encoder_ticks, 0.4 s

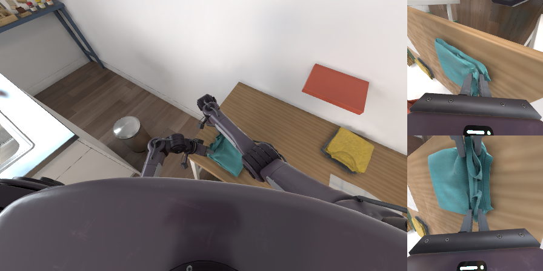R joints 38 -12 -41 40 7 -106 56, 501 -58 42, -25 -48 -84, 40 74 -54, 11. L joints -10 -3 0 95 -69 -49 46, 389 3 41, 18 -65 -74, 40 73 -55, 15. Torso joints 816. Base. Camera 119 7 728, 46 5 -88, 10 -99 0
2479,1912,1583,2505,2129,837,2686,11,1934,2008,2050,3131,1266,1490,2571,15,816,0,0,2048

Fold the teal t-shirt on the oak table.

2472,1917,1591,2527,2130,837,2682,22,1932,2011,2044,3148,1273,1474,2574,22,816,0,0,2048
